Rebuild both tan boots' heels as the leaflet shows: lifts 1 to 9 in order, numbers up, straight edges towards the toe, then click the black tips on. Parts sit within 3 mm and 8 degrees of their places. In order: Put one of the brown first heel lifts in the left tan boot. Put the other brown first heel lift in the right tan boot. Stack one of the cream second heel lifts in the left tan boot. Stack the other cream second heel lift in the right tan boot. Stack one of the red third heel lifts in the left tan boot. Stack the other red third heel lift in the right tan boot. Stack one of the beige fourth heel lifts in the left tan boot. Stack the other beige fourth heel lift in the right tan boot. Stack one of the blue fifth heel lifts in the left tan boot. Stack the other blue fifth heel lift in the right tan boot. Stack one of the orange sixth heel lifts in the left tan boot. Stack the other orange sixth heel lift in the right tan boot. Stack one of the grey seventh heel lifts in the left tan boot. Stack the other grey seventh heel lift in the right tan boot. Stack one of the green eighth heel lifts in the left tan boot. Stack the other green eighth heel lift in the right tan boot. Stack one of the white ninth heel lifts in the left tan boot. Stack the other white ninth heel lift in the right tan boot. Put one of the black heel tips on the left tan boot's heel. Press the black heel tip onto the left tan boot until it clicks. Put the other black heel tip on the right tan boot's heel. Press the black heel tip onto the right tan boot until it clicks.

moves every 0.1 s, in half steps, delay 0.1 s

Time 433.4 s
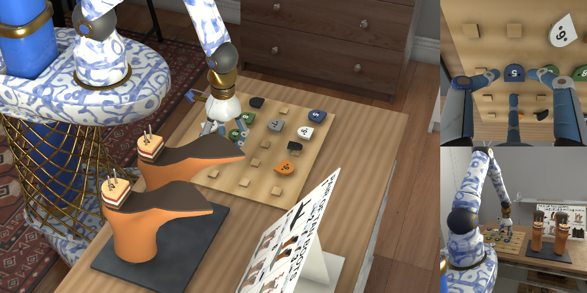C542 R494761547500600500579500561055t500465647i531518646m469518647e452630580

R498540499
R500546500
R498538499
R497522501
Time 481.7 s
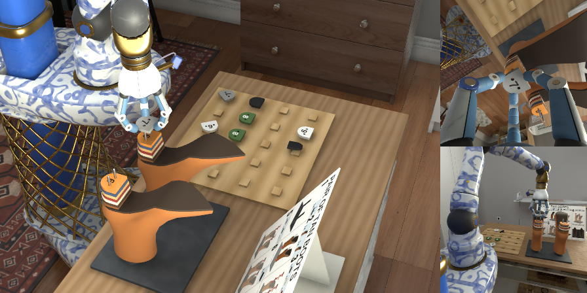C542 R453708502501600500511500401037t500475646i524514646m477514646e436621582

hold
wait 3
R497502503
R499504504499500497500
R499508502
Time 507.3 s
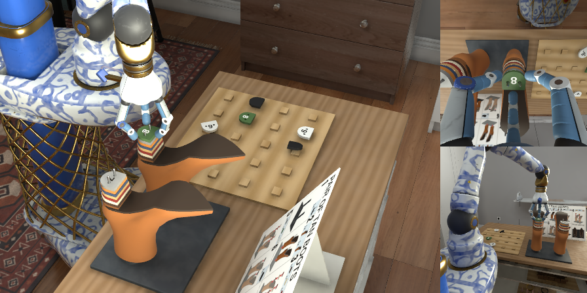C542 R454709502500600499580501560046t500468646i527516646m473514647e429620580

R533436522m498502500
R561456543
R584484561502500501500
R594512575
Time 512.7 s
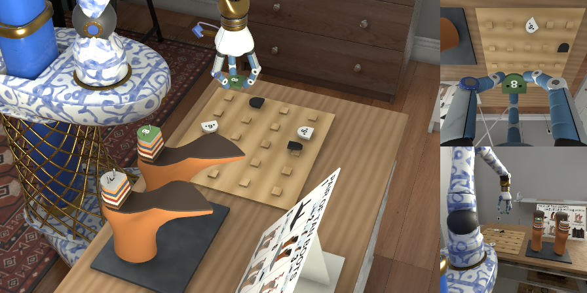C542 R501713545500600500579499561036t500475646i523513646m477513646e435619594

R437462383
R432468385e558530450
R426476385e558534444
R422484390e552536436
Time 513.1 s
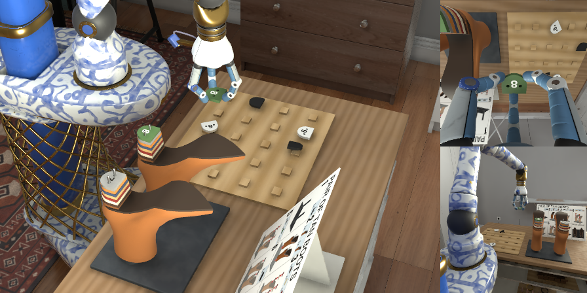C542 R488704519500600500580500560036t500475646i523513646m477513646e437621587

R415488392
R412494395
R408500400
R402506404
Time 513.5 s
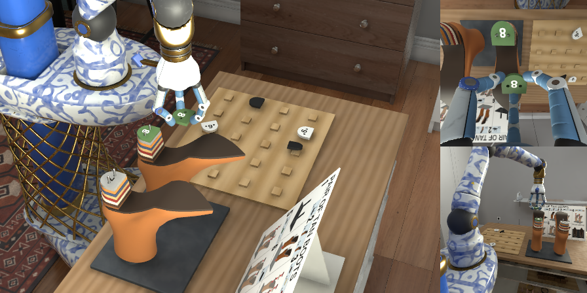C542 R471701496500600500580500561036t500475646i523513646m477513646e440625575

R398512409
R399518418
R411522433i481491491e508546429
R427524449
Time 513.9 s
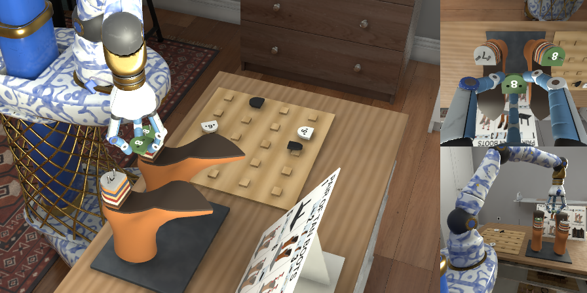C542 R450703476500600501580499561036t500475646i523513646m477513646e438631559

R452520468
R470514483
R482510491
R491508497497502501500
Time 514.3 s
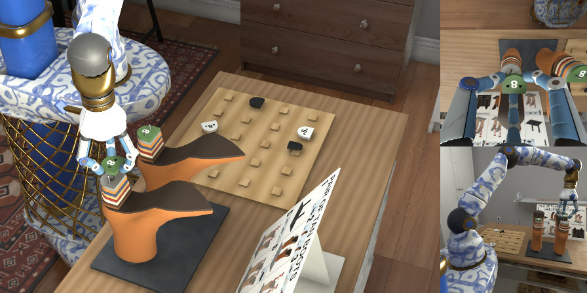C542 R439707468500600500580500560036t500475646i523514646m477513646e435635552

R494504500
hold
hold
hold
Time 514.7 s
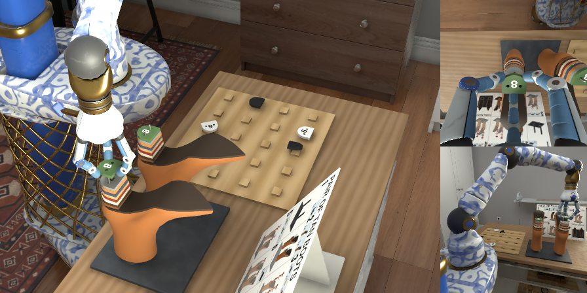C542 R438708467500600499580501560036t500475646i523514646m477513646e435635551

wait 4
R497506501501498498500
R497510501
R497510501498498499500
R497510501
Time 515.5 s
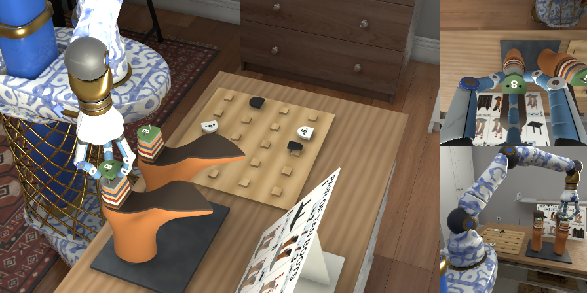C542 R438709467500600500580500561036t500475646i523514646m477513646e435635551

R497508501
R496510501
Ri482490492m519490491
hold
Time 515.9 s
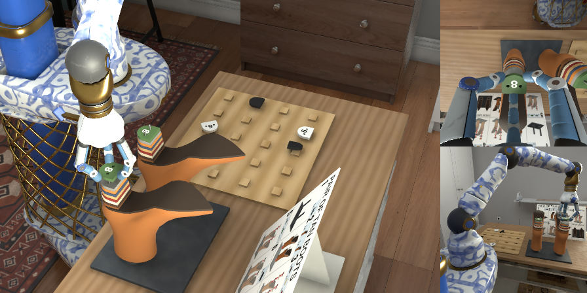C542 R438711467500600499579501561036t500475646i523514646m477513646e435635551

hold
R497512501
R497520501
R497520501
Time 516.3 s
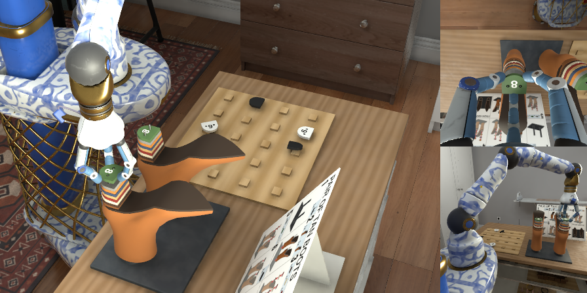C542 R438713467500600499579501561036t500475646i523514646m477514646e436635551

R497514501
R497508501
hold
hold
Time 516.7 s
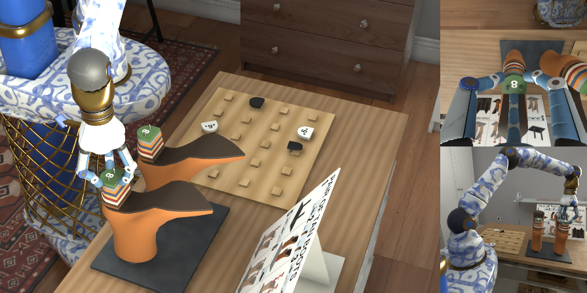C542 R438715467500600499579501561038t500474646i524514646m476514647e436636551

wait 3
Rt500509497i488494495m513493495
Rt500502499i497498499m503498499
R497500501t500499500i501500500m499500500
Rt500499500i501501500m499501500
Rt500498500i501501500m499501500
R497498503t500498500i502501500m498501500
R497480503t500496500i503502500m497502500
R501458504i502501500m498501500
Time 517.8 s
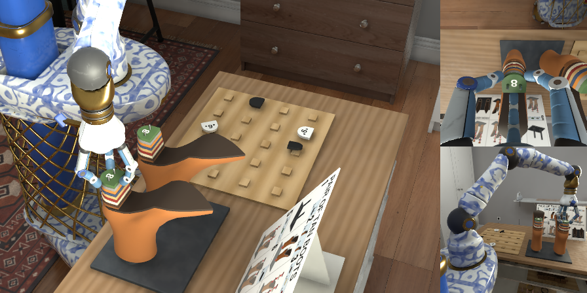C542 R438713467500600499579501561044t500471646i526515647m474516647e436635551

R517442517500498500500t500497500i502501500
R541438535m499500500
R566454559502496501500e535492538
R584478576503496499500t500499500e542490549
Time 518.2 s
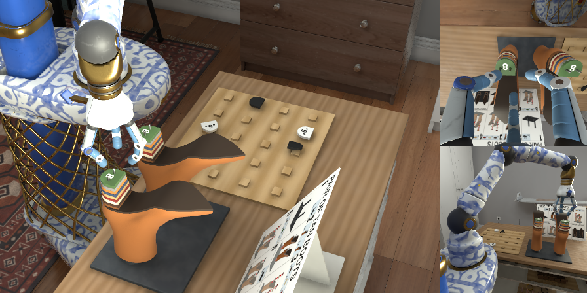C542 R447701474500600499578501562049t500468646i528516647m472516647e436631559

R590502589503496499500e538490554
R585518596500496500500e532490554
R579528600500496500500e528492552
R574534604502494501500e527496545
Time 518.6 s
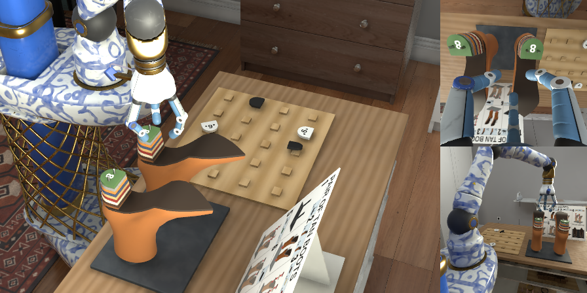C542 R466703494500600499576501565049t500467646i528517647m472516647e438624574

R565542605503494499500e524498540
R556546606503496499500
R550552611500496500500
R544554611500496500500
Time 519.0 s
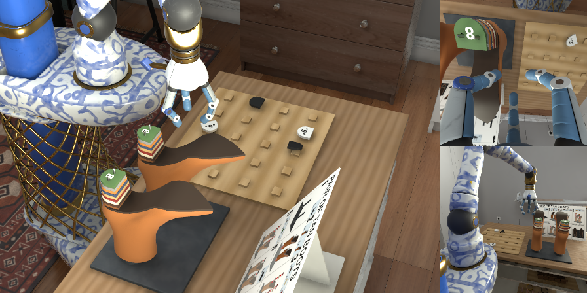C542 R478712514500600499574500567049t500467646i528517647m472516647e436621583

R535558612503496499500
R526562613503494499500
R518568612
R510570610500496500500
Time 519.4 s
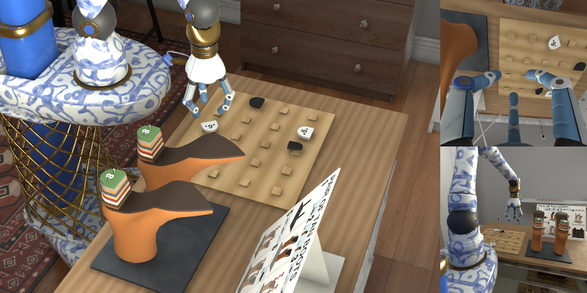C542 R486727540500600500571500570049t500467646i528517647m472516647e432619592

R503574607
R497580605502496501500e561522526
R492584597e574526526
R489584585
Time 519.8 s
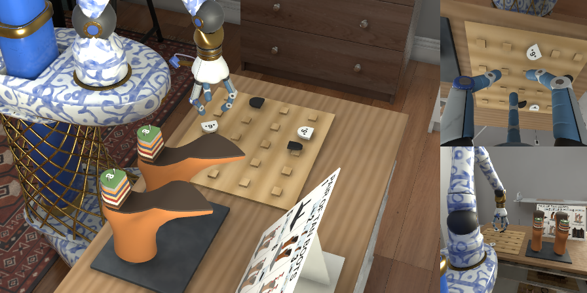C542 R487744562499600500570501572049t500467646i528517647m472516647e437620597

R488578566
R489564545
R491544525501500498500
R493528513
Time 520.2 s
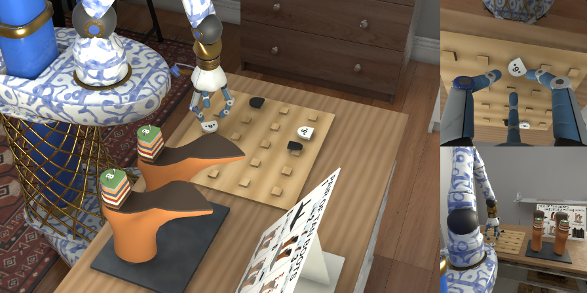C542 R485758573500600500570500572049t500467646i528517647m472516647e446624599

R496516505
R497510501
hold
hold
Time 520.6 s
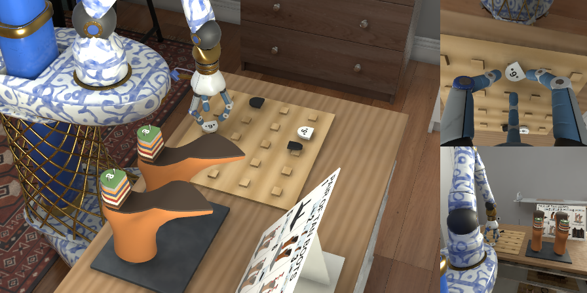C542 R485760573500600500570500572049t500467646i528517647m472516647e448625598

hold
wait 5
R498520499
R500540500
R500546500
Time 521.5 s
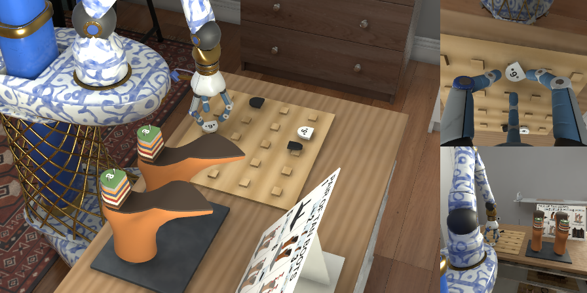C542 R485763573500600500570500572049t500467646i528517647m472516647e451627597

R497538501
R497522501
hold
hold
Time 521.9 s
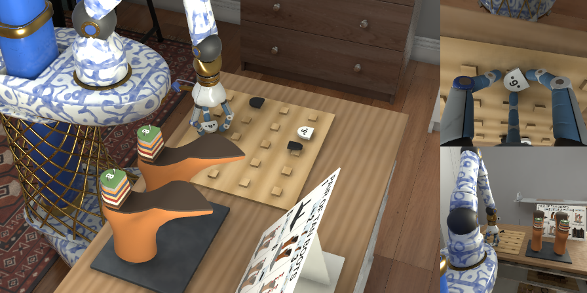C542 R485770573500600500570500572049t500467646i528517647m472516647e456630594

hold
R497502501t500505500i496497500m505497500
R497504501t500510500
Rt500504500i496497500m505497500
Rt500505500i496498500m505497500
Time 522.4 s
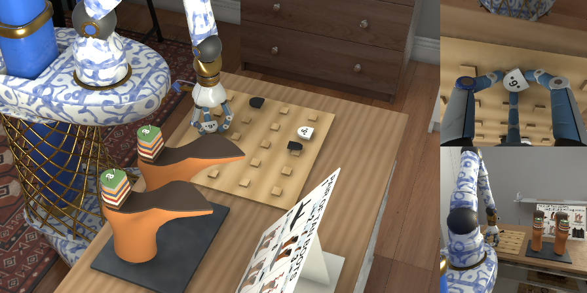C542 R485770573500600500570500572040t500474647i525514647m476514647e456630594

Rt500503499i496498499m504498499
R497498501t500509497i489494496m510494496
R497480501500508500500t500514494i482490491m517490491
R496456501500518500500t500515493i481489490m519489490
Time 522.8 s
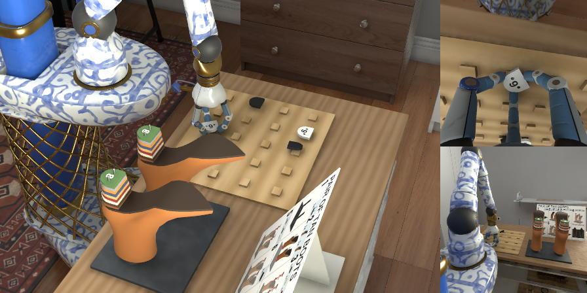C542 R485770573500600500570500572037t500475646i524514647m477513647e456630594

R495424496500536500500t500514494
R496400492500554500500i482489491m518491491
R497382484500570500500e441474535
R497374473500582500500
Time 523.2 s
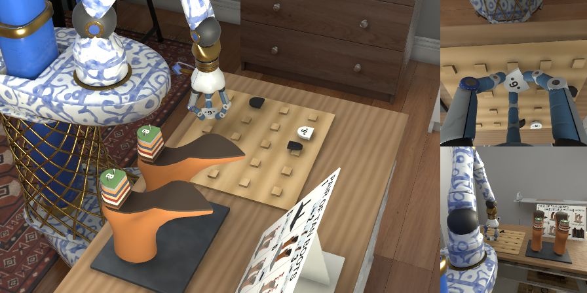C542 R485755572500600500585499552035t500476646i523513646m478512646e443622600

R494372462501588503500
R490372450501592503500
R488384438499592504500
R483392426499592504500
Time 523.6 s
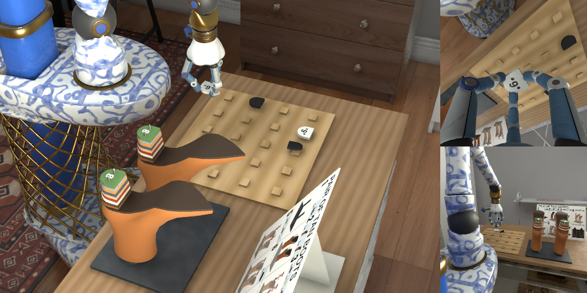C542 R485728564501600501600499492035t500476646i523513646m478512646e421616598

R475404413499592502500
R465416405499590502500
R458432396499590502500
R450448394497588501500e620518532
